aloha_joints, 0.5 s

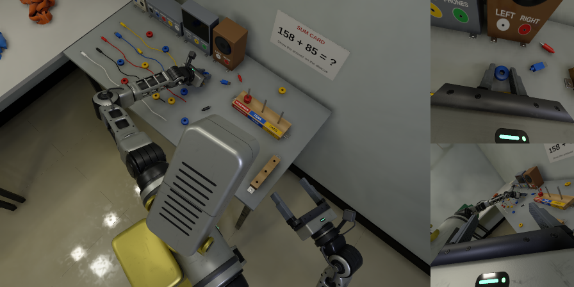R joints 27 32 -5 132 -72 68 0, 331 -62 320, 4 100 -7, 90 -7 -44, 110. L joints -19 73 3 87 -116 24 13, 472 574 17, 75 13 -64, 17 -99 0, 31. Torso joints 349. Base. Camera 45 -113 1092, 23 33 -92, 83 -56 1
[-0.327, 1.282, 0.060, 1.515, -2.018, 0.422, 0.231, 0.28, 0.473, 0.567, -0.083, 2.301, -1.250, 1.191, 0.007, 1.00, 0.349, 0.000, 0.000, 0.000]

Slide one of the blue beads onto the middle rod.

[-0.470, 1.337, 0.221, 1.602, -1.981, 0.461, 0.243, 0.00, 0.472, 0.567, -0.082, 2.301, -1.249, 1.191, 0.007, 1.00, 0.350, 0.000, 0.000, 0.000]
